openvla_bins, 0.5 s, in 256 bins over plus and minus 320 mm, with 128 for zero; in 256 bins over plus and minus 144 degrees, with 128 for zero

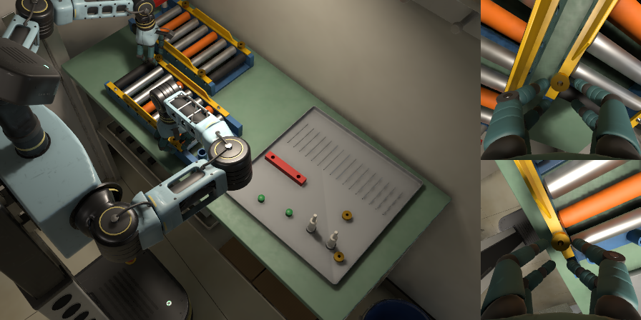R -190 -48 1423, 0 53 85, 93 -31 20, 34, tips 18 -25 130, 19 25 131, -19 17 128, -19 -16 128. L -293 -349 1610, 0 53 85, -28 81 -51, 35, tips 18 25 131, 19 -25 131, -19 -24 131, -19 25 131. Base. Camera 1264, 0 -53 -85

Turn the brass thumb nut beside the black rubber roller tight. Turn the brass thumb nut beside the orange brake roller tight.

144 122 101 128 122 119 78 128 128 128 128 128 128 128 129 128 128 127 128 128 114 106 128 128 128 77 128 128 128 128 128 128 128 128 128 128 128 128 128 128 128
